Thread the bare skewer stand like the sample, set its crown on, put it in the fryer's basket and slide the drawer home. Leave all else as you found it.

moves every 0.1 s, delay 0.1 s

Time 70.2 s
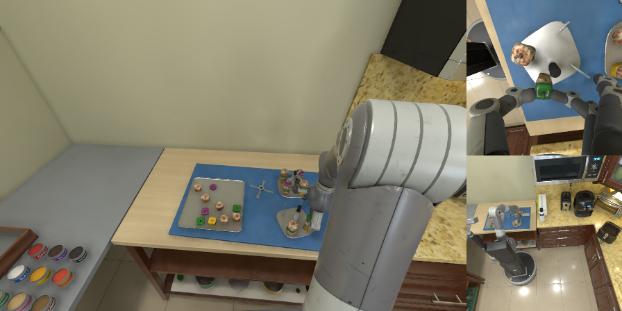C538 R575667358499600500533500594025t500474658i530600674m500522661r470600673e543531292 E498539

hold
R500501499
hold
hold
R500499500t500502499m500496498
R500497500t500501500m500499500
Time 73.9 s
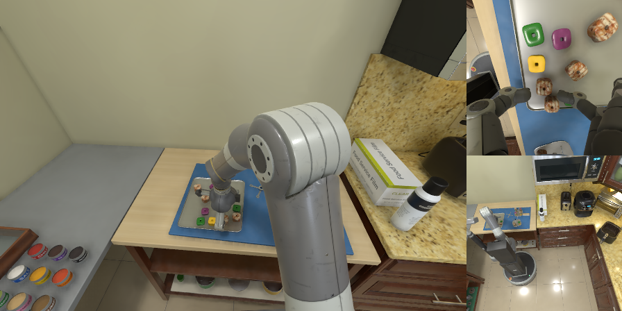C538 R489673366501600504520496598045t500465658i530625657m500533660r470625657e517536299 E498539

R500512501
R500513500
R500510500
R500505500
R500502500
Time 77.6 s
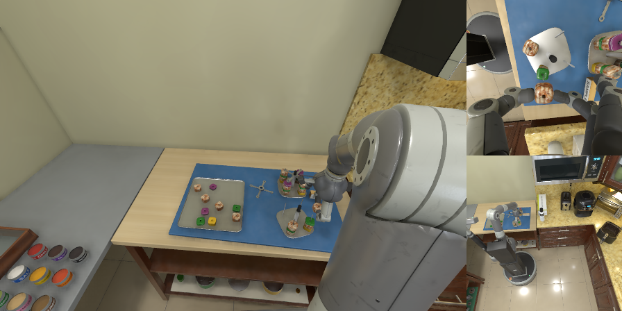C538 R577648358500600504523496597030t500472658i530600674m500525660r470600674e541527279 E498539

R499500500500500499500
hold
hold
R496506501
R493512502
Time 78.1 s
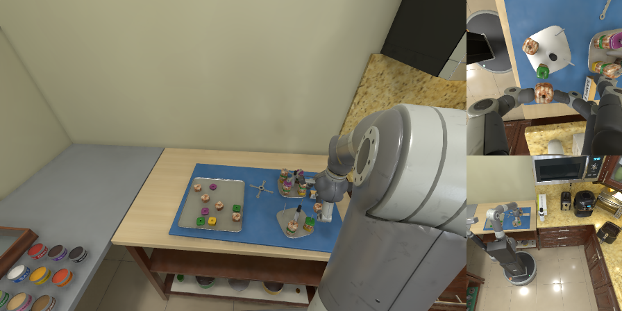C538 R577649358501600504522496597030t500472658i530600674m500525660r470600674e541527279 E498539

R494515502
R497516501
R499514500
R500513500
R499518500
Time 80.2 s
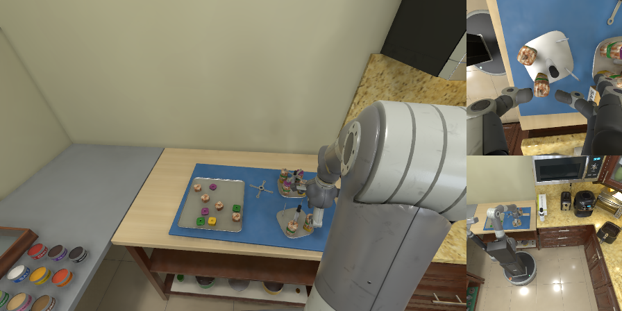C538 R572657360501600505520495598039t500467658i530602673m500530660r470602673e540528284 E498539

R454505525499485500500i500514490r500513490
R453507526499485500500i500508493r500508493
R454507525499485500500i500505495
R453507525500485501500i500503497r500505496
R453508524500487501500
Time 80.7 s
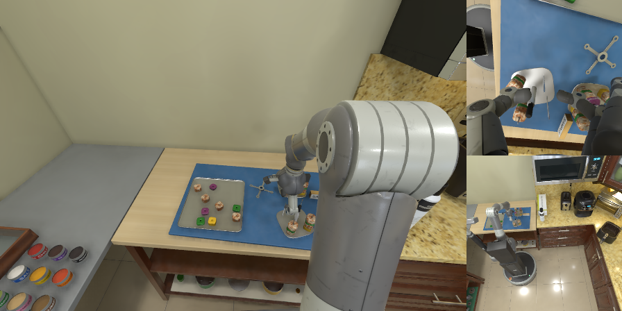C538 R548657373500600503493497600043t500465658i530622659m500532660r470619662e535531292 E498539

R455507523500489500500
R459506522500487500500r500504496
R464506519500485501500
R466506518500484501500r500503497
R463505520500485500500r500504496
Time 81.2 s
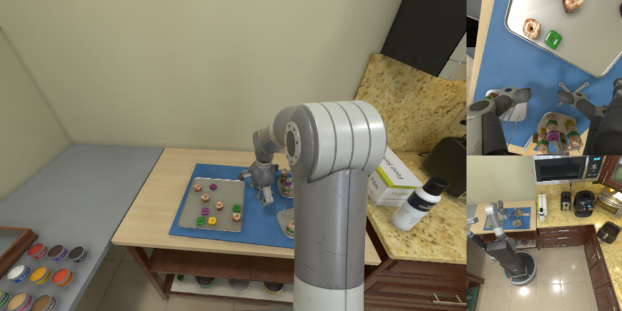C538 R525661386500600502467498594044t500465658i530625657m500532660r470622660e530536303 E498539

R458506523500487500500r500503497
R455507524500488500500r500505496
R454507524500487500500
R454507525500486500500r500504496
R454508525501485500500r500501499
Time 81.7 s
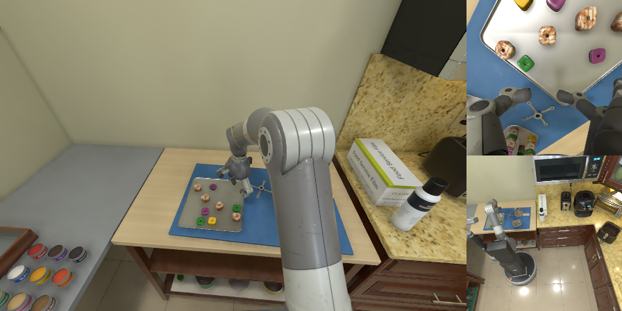C538 R501665398500600500444500583044t500465658i530625657m500532660r470624658e522545316 E498539

R454508524501485500500
R455507524500486500500
R458508522500487501500
R473511515501491501500
R488513506501496500500
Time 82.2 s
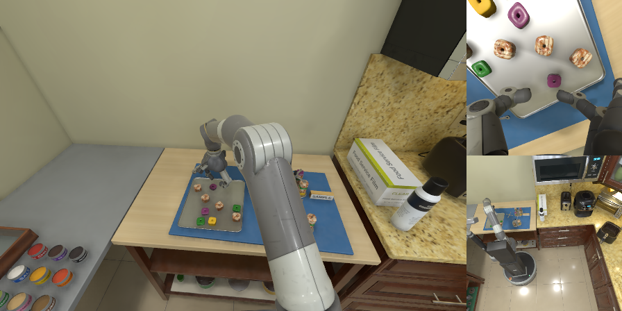C538 R477669411500600499423501564044t500465658i530625657m500532660r470625656e512560328 E498539

R498508502
hold
hold
R500500499
hold
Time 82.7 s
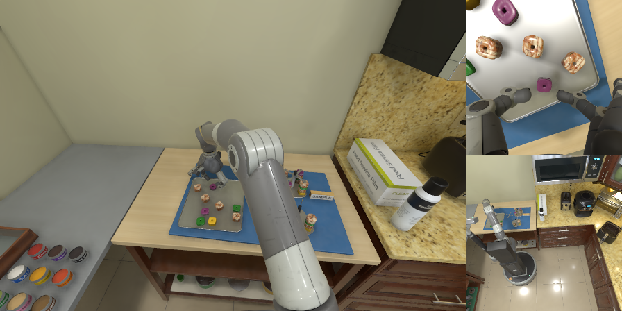C538 R474673413500600500421500561044t500465658i530625657m500532660r470625656e510563331 E498539

R500503500
R501506500
R501512500
R500515500
R500512500
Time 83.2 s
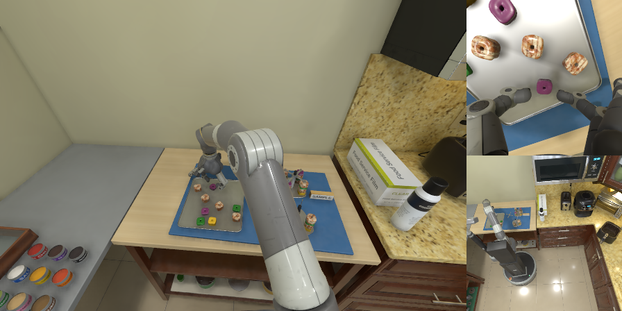C538 R474676413500600500421500561044t500465658i530625657m500532660r470625656e509564332 E498539

R500507500
R500503500
hold
hold
hold
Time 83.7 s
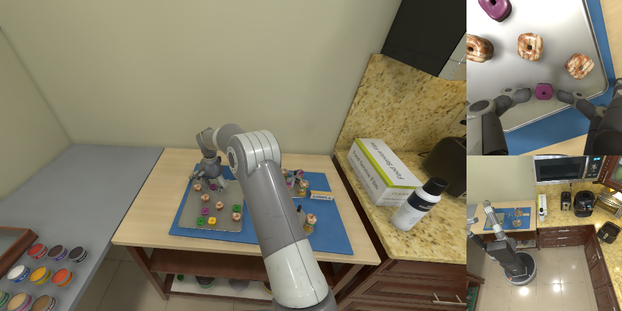C538 R474679413500600500421500561044t500465658i530625657m500532660r470625656e509566333 E498539

Rt500510500m500491500
Rt500514500m500488500
Rm500488500
Rt500499500m500499499r500499501
Rt500499499i500496504m500497498r500496504
Rt500499498i500493506r500493506
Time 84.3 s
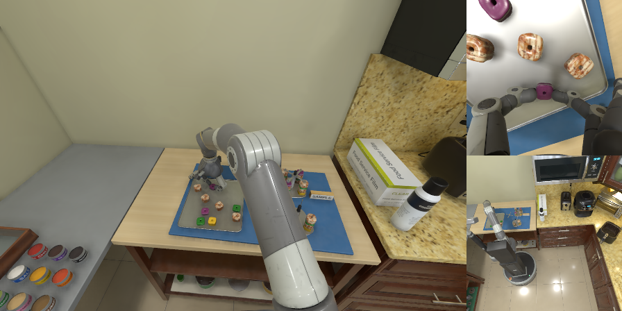C538 R474679413500600500421500561026t500474658i530625657m500523660r470625657e509566333 E498539

Rt500502498i500493506m500496498r500493506
R501498500t500503499i500492506m500496499r500492506
R501493500i500492506r500492506
R501485499i500492506r500492506
R508478494t500503499i500492505m500495499r500492505
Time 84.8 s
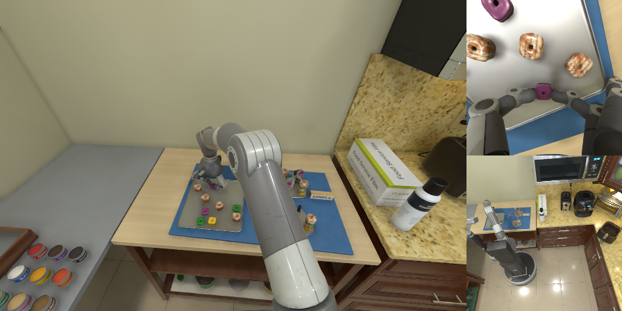C538 R474677413500600500421500561024t500474657i530614666m500522659r470614666e509565332 E498539

R520474486i500492505r500493504
R532476479i500493504r500495503
R539482474t500504499i500493504m500495498r500494503
R542488472i500494503r500494503
R542490471
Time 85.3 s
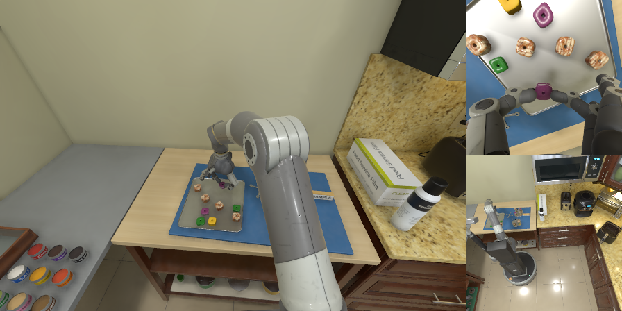C538 R488666403500600501421499561024t500474658i530603672m500522660r470604672e517552322 E498539

R543489471
R543489471499499500500
R543489472
R543490472
R542490472
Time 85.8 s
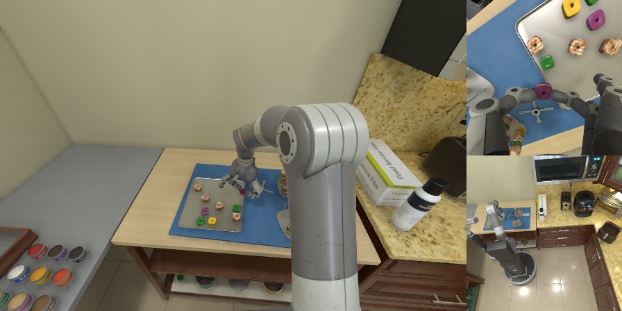C538 R512660387499600501420499561024t500474658i530600673m500522660r470601673e529538307 E498539

R542489471
R542489471
R543489472
R542489472
R542490472
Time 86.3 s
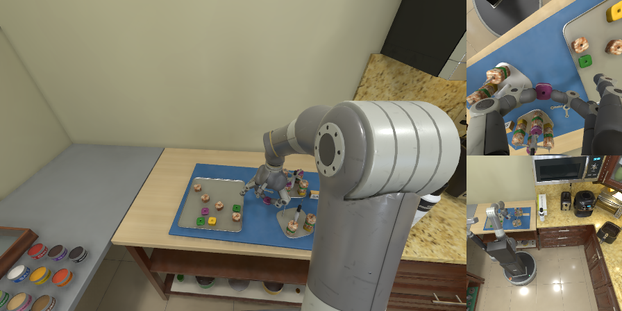C538 R535654371499600501420499561024t500474658i530600673m500522660r470601673e536530291 E498539

R542490472
R541490473
R534491477
R523494484
R513497492
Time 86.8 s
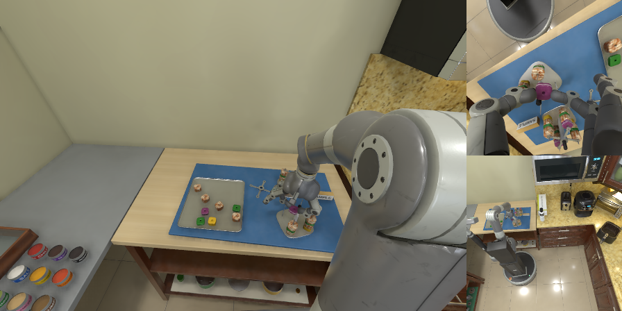C538 R556649357499600501421499561024t500474658i530600673m500522660r470601673e539526276 E498539

R505499498
hold
hold
R497505498
R495511495
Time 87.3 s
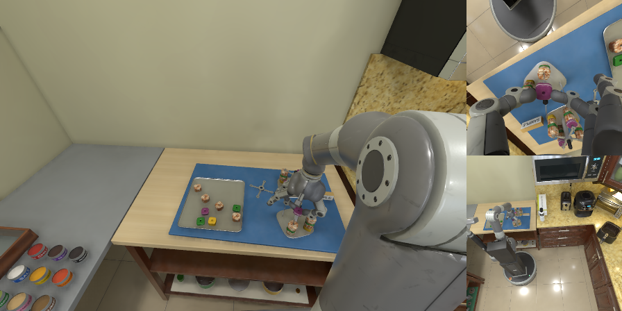C538 R558649356500600500421500561024t500474658i530600673m500522660r470601673e539526275 E498539

R496515496
R497516498
R499514499
R500513499
R500515499
